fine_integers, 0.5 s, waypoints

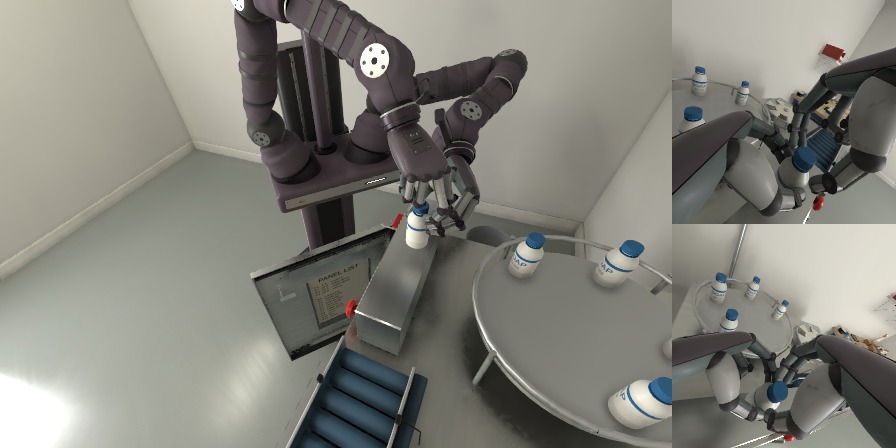R 594 29 1193, 0 -1 -100, 98 18 -1, 43, tips 15 13 140, 24 71 141, 7 71 141, -9 32 70, -22 32 63. L 601 37 1154, 22 -84 -50, -97 -25 0, 36, tips 16 -10 140, 24 -60 141, 6 -61 141, -9 -37 58, -23 -36 52. Camera 968 -219 1574, -70 16 -69, 31 95 -10
59388,2855,119295,20107,24106,-158,4333,1509,1259,13976,2400,7088,14054,654,7097,14066,-883,3217,6993,-2227,3201,6251,60122,3691,115395,18120,-14049,10496,3602,1603,-971,13991,2358,-6050,14092,625,-6098,14097,-902,-3659,5781,-2335,-3560,5179

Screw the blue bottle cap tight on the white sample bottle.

59464,2826,119455,18842,25144,-48,4359,1514,1227,13975,2401,7082,14057,649,7171,14065,-883,3216,7003,-2235,3196,6198,60112,3702,115420,18116,-14050,10494,2118,1904,-4326,13195,2076,-4248,13376,521,-4621,13427,-900,-3667,5783,-2338,-3563,5173
